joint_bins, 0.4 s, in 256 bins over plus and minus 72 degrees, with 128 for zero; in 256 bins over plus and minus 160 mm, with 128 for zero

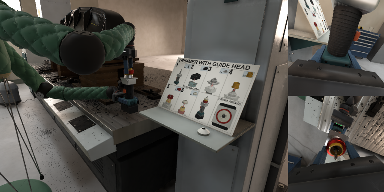R joints 47 68 -45 117 -103 100 -80, 656 -440 296, 0 -1 -100, 85 53 0, 57. L joints 30 -6 -55 73 -75 40 -83, 656 -454 125, -7 -100 0, -100 7 0, 64. Torso joints 772. Base. Camera 43 -1217 461, 65 69 -30, 73 -69 0

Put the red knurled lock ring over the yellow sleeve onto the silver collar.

127 128 127 128 127 127 128 110 128 128 128 128 128 128 128 125 128 128 128 128
